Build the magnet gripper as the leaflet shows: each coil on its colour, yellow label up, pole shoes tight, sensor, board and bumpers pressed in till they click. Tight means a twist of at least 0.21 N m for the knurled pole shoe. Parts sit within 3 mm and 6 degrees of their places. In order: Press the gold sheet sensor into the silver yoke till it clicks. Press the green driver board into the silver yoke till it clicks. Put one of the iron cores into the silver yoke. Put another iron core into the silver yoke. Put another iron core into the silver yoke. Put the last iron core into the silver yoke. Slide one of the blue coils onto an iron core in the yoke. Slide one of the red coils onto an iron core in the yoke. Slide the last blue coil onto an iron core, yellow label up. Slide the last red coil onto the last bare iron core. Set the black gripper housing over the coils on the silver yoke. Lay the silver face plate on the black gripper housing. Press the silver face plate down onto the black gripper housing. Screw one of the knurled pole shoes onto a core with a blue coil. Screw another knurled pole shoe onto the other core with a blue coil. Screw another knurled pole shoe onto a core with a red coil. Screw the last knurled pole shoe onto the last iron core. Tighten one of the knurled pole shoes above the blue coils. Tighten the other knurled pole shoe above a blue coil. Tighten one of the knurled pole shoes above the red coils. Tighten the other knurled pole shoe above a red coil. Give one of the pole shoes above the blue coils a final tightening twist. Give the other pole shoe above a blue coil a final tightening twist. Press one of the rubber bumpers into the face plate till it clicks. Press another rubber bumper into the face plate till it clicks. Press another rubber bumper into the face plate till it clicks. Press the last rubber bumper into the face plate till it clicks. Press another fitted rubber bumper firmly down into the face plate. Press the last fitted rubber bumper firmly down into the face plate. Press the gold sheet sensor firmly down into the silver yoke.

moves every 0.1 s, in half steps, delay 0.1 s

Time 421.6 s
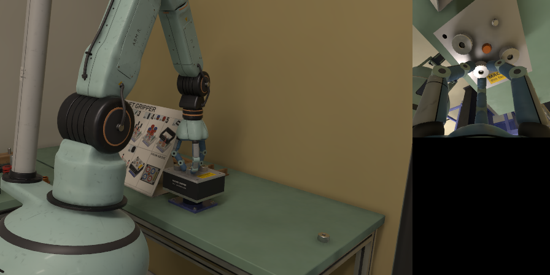C512 R497586536500600500590500457023t500480646i517509647m483511646e472453490

R499500497502608501500
R498500499501610503500
R498500499499610502500
R498500499500610500500
R498500499500602500500
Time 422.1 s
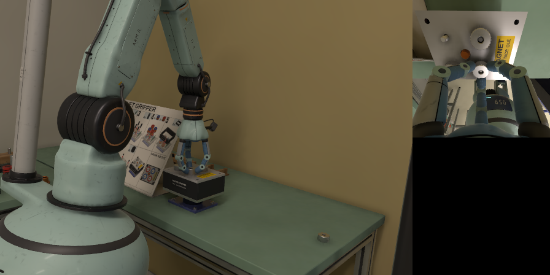C512 R497586536500600500510500400023t500480646i516510647m483510646e472453490

R498500499500564500500
R498500499500522500500
Rt500510496i485493493m512492494
Rt500512495i483492491m513491493
Rt500509496i487494494m511493495
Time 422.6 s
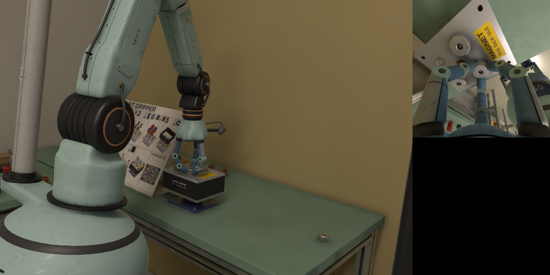C512 R497586536500600500470500405024t500480646i516510647m483510646e472453490

Rt500503498i495498498m504498498
R500500500500498500500t500499500i501501500m499500500
R500500500500494500500t500497500i503502500m497502500
R500500500500486500500t500496500i503502500m497502500
R500498500500450500500t500497500
R500496500500410500500t500499500i503502500
R500496500500392500500
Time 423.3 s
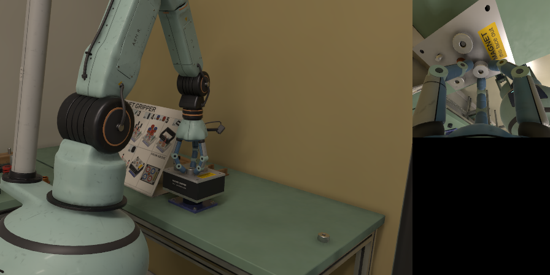C512 R497585536500600500497500400032t500475646i520512647m479512646e472453490

R499498502498388499500m499500500
R499500502498388499500t500499500
R500500500500390500500
R500500500500390500500
R500500500500390500500
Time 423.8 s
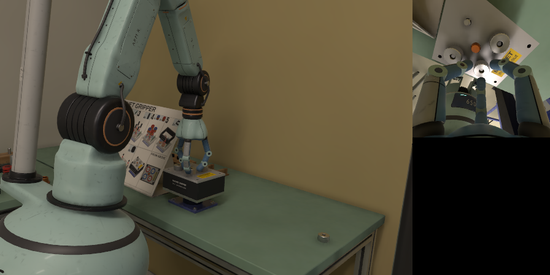C512 R496585536500600500580500440034t500475646i522513647m479512646e472453490

R500500500500388500500
R500500500498390499500
R500500500498390499500
R500500500500388500500
R500500500500390500500
